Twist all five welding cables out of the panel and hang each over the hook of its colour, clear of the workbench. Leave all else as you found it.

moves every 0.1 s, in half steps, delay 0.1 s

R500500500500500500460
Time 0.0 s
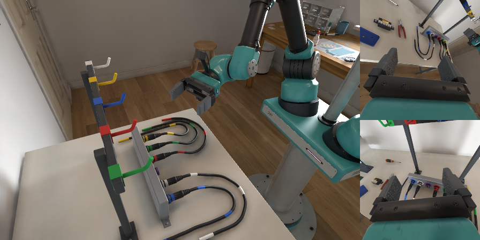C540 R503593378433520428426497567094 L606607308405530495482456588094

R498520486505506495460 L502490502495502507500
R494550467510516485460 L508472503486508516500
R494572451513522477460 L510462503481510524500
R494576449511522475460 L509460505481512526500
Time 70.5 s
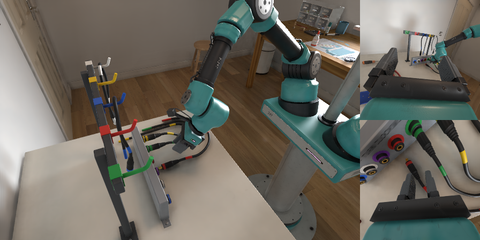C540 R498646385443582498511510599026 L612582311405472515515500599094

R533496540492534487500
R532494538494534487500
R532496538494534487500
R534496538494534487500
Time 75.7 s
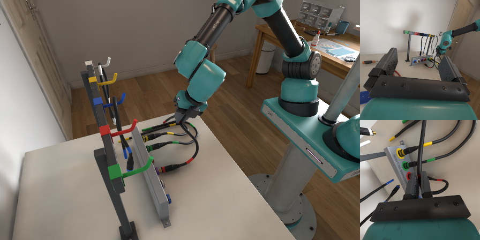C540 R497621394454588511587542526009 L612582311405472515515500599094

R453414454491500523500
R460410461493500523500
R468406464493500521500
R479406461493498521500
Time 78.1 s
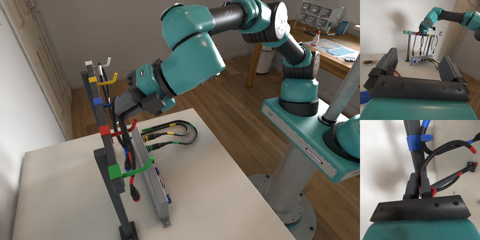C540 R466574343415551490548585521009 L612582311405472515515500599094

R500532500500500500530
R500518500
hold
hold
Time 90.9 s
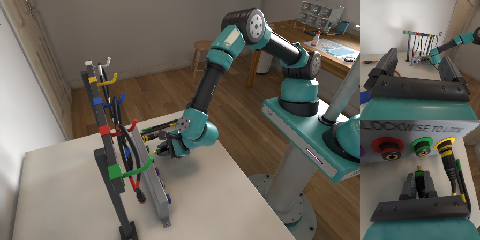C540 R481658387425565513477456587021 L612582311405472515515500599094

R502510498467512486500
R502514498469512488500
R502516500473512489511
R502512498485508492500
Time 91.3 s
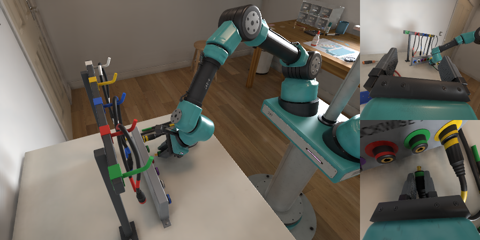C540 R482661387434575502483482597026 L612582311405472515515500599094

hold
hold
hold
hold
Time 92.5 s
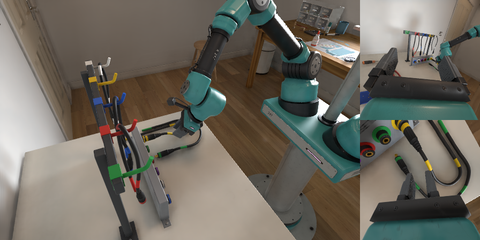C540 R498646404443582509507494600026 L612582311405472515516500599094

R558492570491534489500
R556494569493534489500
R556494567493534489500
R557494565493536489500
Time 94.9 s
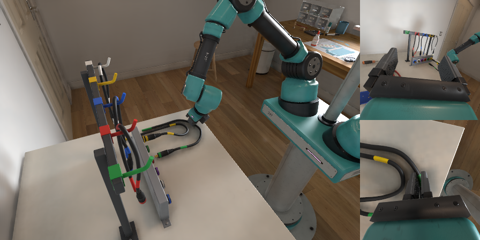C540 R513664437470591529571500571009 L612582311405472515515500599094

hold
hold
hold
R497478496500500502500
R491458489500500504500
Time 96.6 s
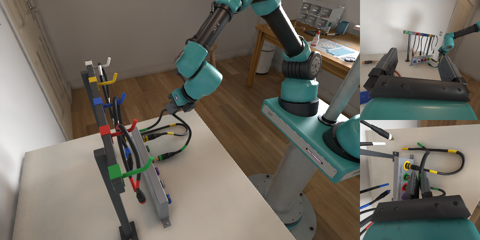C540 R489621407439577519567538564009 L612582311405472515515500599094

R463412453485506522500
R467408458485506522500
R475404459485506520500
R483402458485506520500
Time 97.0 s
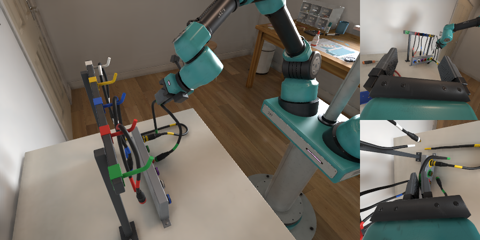C540 R481602396428568514563554556009 L612582311405472515515500599094

R494408451485504520500
R503418444486502518500
R509426441488500515500
R515432439488500515500
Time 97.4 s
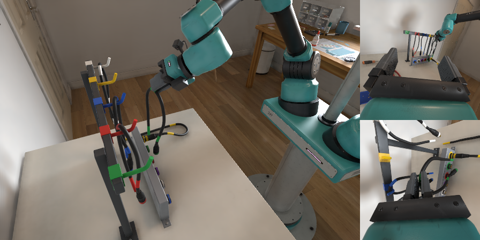C540 R480583386420559509556568548009 L612582311405472515515500599094

R523440426488498515500
R527450415488498513500
R530464405489496511500
R530472399491496511500
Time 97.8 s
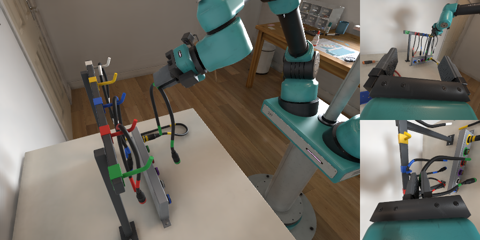C540 R485570369415552504549577542009 L612582311405472515515500599094

R533474397491496511500
R533476395489496511500
R533476397486496512500
R528478399484496512500
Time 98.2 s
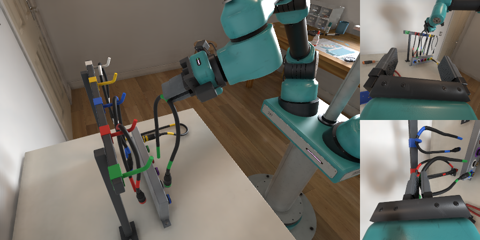C540 R492565346411546498542583537009 L612582311405472515515500599094

R513480407485496510500
R492484420485496510500
R477488437485496510500
R471492454487498508500
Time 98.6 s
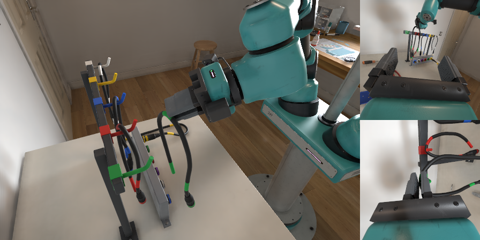C540 R493561326408537490533590527009 L612582311405472515515500599094

R469504460487498506500
R467516460489498507500
R457530475493500507500
R451540492495500505500
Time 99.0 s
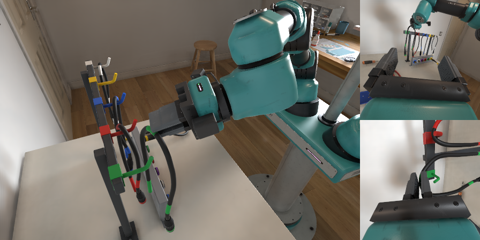C540 R486563318406533487530593521009 L612582311405472515515500599094

R451538504
R459532505
R471534503500502500500
R486538498
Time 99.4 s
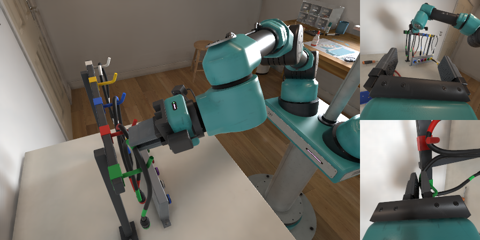C540 R476571319406531487528594520009 L612582311405472515515500599094

R495538493500502500500
R495530495500502500530
R496520498500502500500
hold
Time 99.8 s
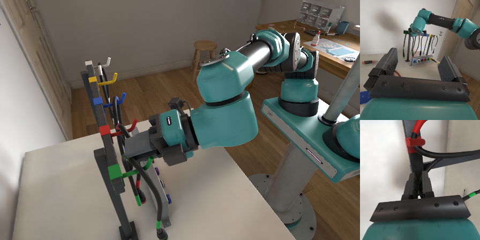C540 R475578318406531488529594519022 L612582311405472515515500599094

hold
hold
hold
hold
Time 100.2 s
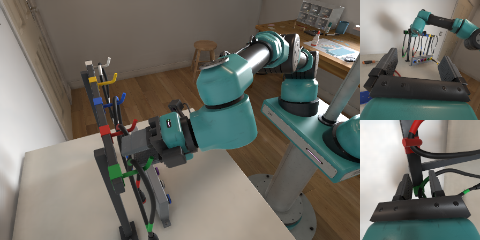C540 R475578318406531488529594519039 L612582311405472515515500599094

hold
hold
R529508512502500498500
R557518525504500497500
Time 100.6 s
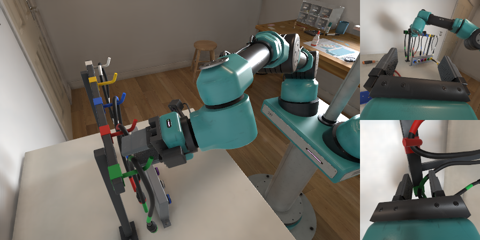C540 R475579318406531488529594519039 L612582311405472515515500599094

R572518535
R564528540504498498493
R541532547513488495500
R515542556521480492500
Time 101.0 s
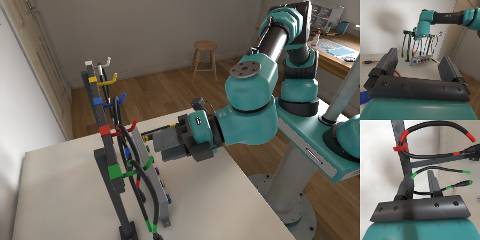C540 R490585327407534486529592525032 L612582311405472515516500599094

R496544564523474491500
R488546563523472491500
R482548566523472491500
R482552568523470491500
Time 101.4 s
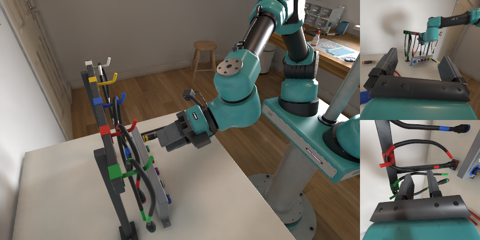C540 R488595341413542475527584547032 L612582311405472515515500599094

R481552574521468491500
R481554574517468492500
R478558580517468492500
R478562584515466492500
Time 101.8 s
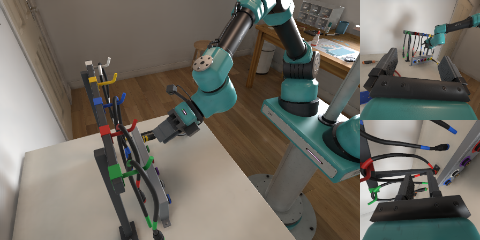C540 R484605355422550463520576562032 L612582311405472515516500599094

R479560586513466494500
R479560588511466495500
R479560586506468497500
R477562586504470498500
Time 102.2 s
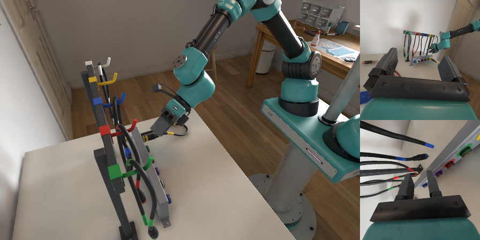C540 R479620376436557448503569572032 L612582311405472515516500599094

R486548567502476498500
R490536551500484500500
R491528541500488502500
R489528541500488502500
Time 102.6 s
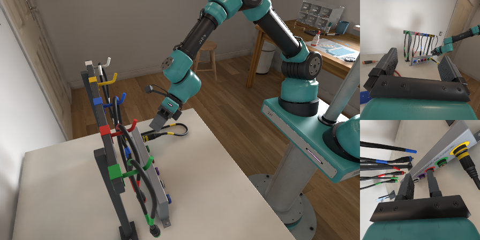C540 R477627387444558441494568573032 L612582311405472515515500599094

R488534551498484504500
R484548569496480503500
R478556584493476505500
R478558584493476509500
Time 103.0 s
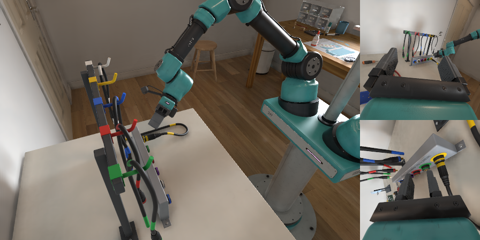C540 R473638402452554431480570569032 L612582311405472515515500599094

R484546567493482509500
R492522533
hold
hold
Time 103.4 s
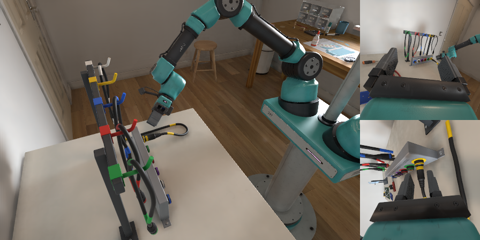C540 R470643411455550426471571565032 L612582311405472515515500599094

hold
hold
hold
hold
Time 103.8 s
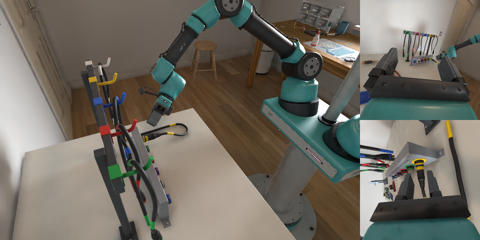C540 R470643411455550426472571565032 L612582311405472515515500599094

hold
hold
hold
hold
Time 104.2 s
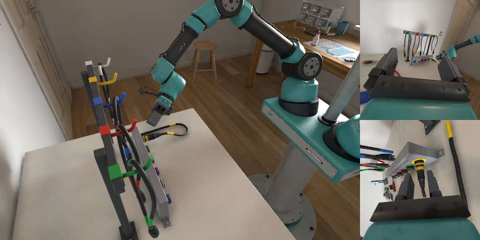C540 R470643411455550426472571565032 L612582311405472515515500599094

R494516479
R489532460
R491536457
R496528467
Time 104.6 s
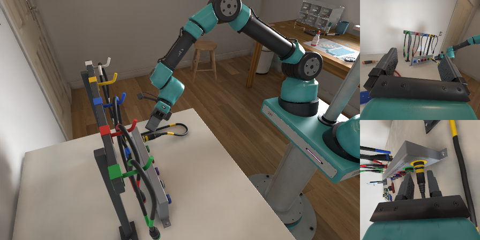C540 R469649405455550426472571565032 L612582311405472515515500599094

R501522476
R502518482
R501510490
hold
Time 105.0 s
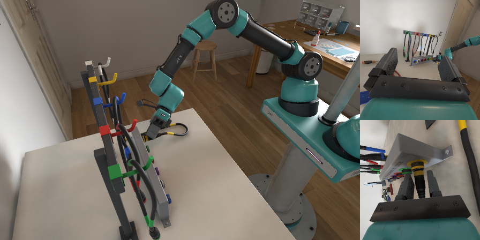C540 R469652401455550426472571565032 L612582311405472515515500599094

hold
R500500500500500500468
hold
hold
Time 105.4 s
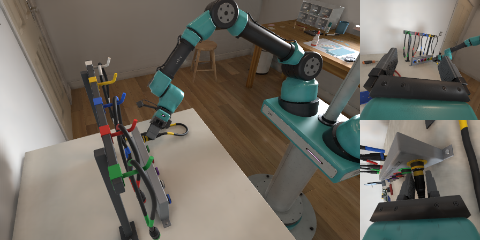C540 R469652400455550426472571565021 L612582311405472515515500599094

hold
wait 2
R500502502515500506500
R500502502529500512500
R500502502536500517500
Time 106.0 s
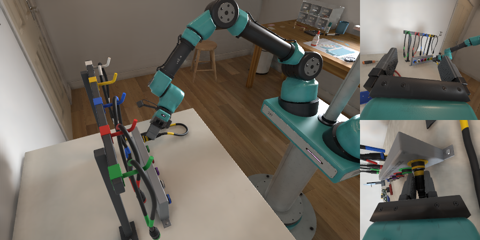C540 R469652400454552428471568567021 L612582311405472515515500599094

R500502502536500517500
R500502502537500515500
R500500502537500515500
R500500502536500517500
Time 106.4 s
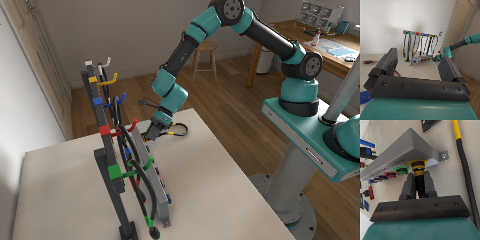C540 R469652400448563443464545582021 L612582311405472515515500599094

R500500502534500516500
R500500502535500514500
R500500502535500514500
R500500504535500514500
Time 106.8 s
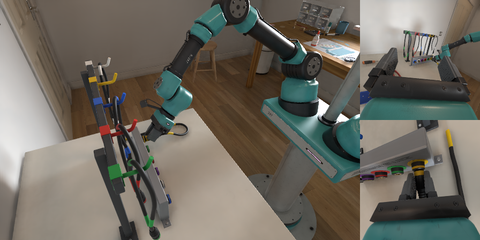C540 R469652400440569461461517590021 L612582311405472515515500599094

R500500504535500514500
R500500504535500514500
R502500504537500515500
R503498504537500515500
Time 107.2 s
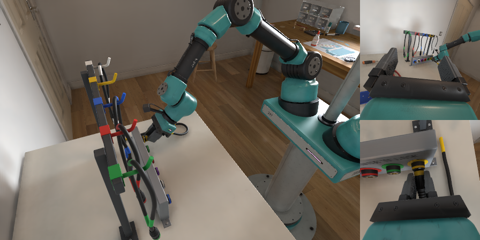C540 R469652400432570479461489591021 L612582311405472515515500599094

R503498504535498514500
R505498505535498514500
R507496505537498515500
R509496505537498515500
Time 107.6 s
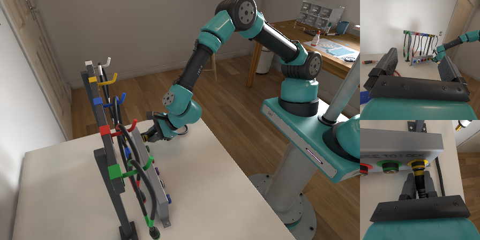C540 R469653401424565497463461585021 L612582311405472515515500599094

R509496505535498512500
R509496505535498512500
R509496505537498515500
R509496505537498515500
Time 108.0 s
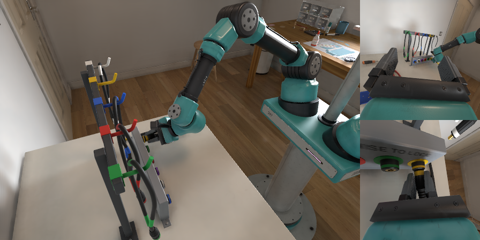C540 R469653401417555513469437571021 L612582311405472515515500599094

R509496505537498513500
R508496503535498514500
R504496502535500514500
R504498502525500509500
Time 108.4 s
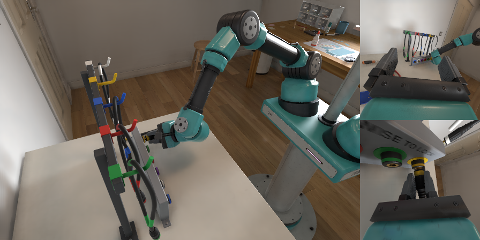C540 R470652401412541524476418553021 L612582311405472515515500599094

hold
hold
R506498503500502500500
R510500501498504500500
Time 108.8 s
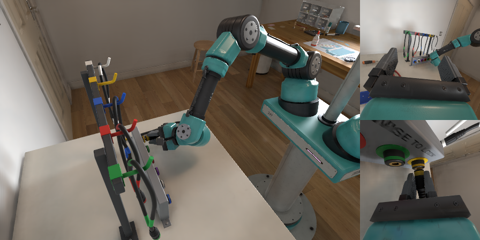C540 R470652401411536528479413545020 L612582311405472515515500599094

R512500501
R516498504
R518498504
R521498507
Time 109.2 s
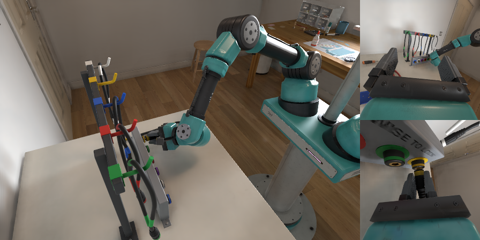C540 R470652401411536527479414546020 L612582311405472515515500599094

R527498507
R531498510
hold
R512500501 L500500500
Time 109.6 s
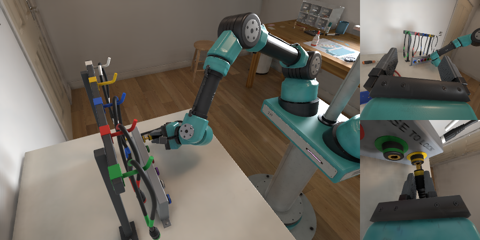C540 R473652402411535528480413546020 L612582311405472515516500599094

hold
R500500498
hold
hold
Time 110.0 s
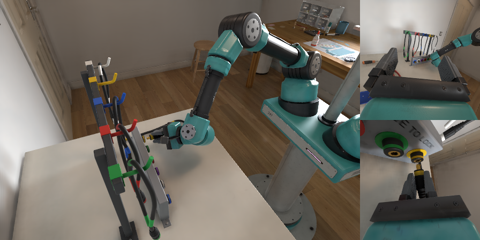C540 R474652402411536529480414546020 L612582311405472515515500599094

R502506502489502489500
R502510504476504479500
R502510504472506479500
R504512502470504478500
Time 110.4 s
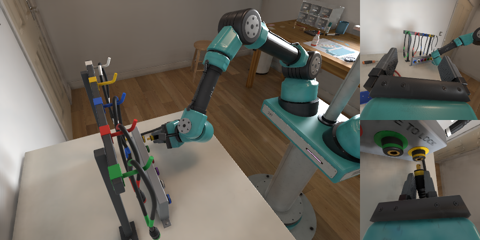C540 R474653402416547526473421556020 L612582311405472515515500599094

R504512502470504478500
R504510502470504478500
R504510502470504480500
R502510502468506480500
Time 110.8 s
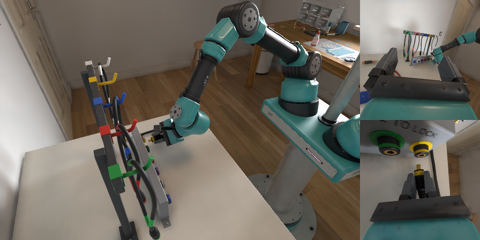C540 R475656403425564516465440572020 L612582311405472515515500599094

R502512502470506482500
R502514502470506482500
R504518498474504485500
R502518500479504487511
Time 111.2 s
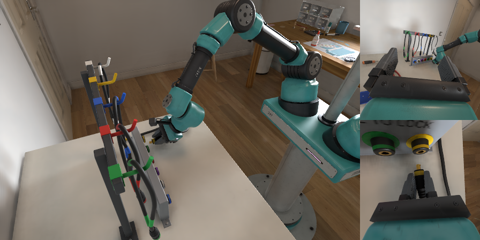C540 R475659403435576504462463585020 L612582311405472515515500599094

R502514498
hold
R500500500500500500500
R500500502
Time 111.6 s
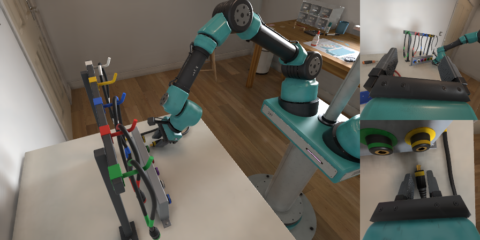C540 R476661403438578499462470588031 L612582311405472515515500599094

hold
hold
hold
R508462503
R517428510
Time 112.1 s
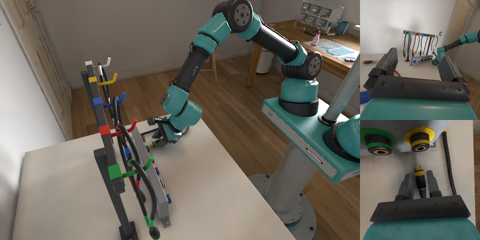C540 R476661403438578499462471588031 L612582311405472515515500599094

R527426529497502494500
R534450549494506483495
R540466565493508475500
R544482572491508473500
